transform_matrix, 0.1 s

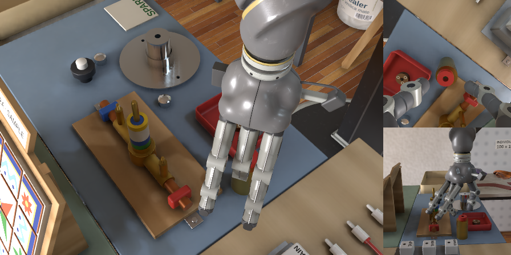R 595 52 962, 0 0 -100, 83 56 0, 55, tips 0 -41 176, 30 125 157, 0 38 178, -30 124 157. Camera 890 298 1515, -36 -47 -80, -80 60 0
matrix: -0.557 0.830 0.002 0.595 0.830 0.557 -0.001 0.052 -0.002 0.001 -1.000 0.962; gripper: 0.055; thumb: 0.000 -0.041 0.176; index: 0.030 0.125 0.157; middle: 0.000 0.038 0.178; ring: -0.030 0.124 0.157

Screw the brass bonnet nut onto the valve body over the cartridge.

matrix: -0.557 0.831 0.001 0.595 0.831 0.557 -0.001 0.053 -0.002 0.000 -1.000 0.941; gripper: 0.054; thumb: 0.000 -0.039 0.176; middle: 0.000 0.036 0.178
